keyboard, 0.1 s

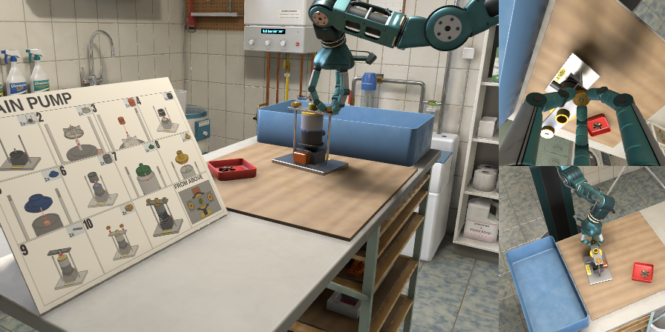R 210 196 1194, 0 100 -1, -53 -1 -85, 22, tips 0 -20 152, 16 9 153, -17 10 152. Base. Camera 371, 1 29 96, 100 -2 0

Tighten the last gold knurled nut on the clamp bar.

> d1 e1 x13 thumb 0 -2 1 index 5 2 2 middle -4 2 1
